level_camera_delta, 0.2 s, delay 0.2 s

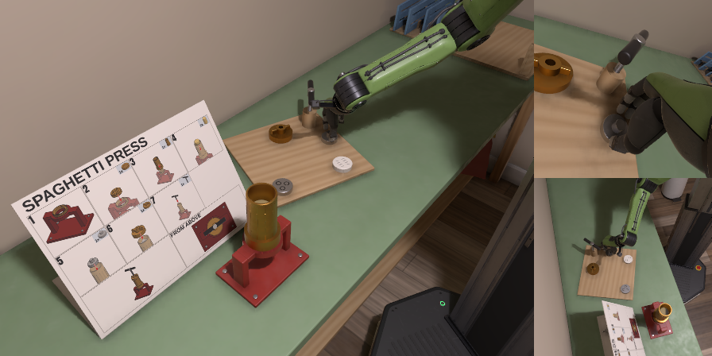R 172 754 990, 0 100 0, -4 0 100, 38, tips 15 21 125, 24 73 125, 6 74 125, -10 40 66. Base. Camera 796, 0 68 73, 100 1 0

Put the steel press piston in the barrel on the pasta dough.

R500500500500500500488t500507500i500496501m500494500r500500500 B500500500
